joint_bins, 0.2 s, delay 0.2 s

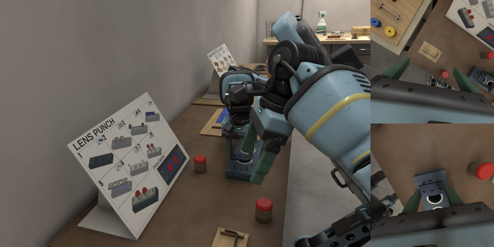R joints 142 24 -85 111 109 -96 18, 421 -59 75, 0 -1 -100, 94 -34 0, 57. L joints 157 52 -75 111 107 -110 63, 449 256 246, 34 -1 -94, -1 -100 1, 110. Torso joints 286. Base. Camera 554 757 556, 4 -92 -40, -100 -2 -7

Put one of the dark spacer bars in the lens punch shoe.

128 128 128 128 128 128 128 110 128 128 128 128 128 128 128 255 128 128 128 128
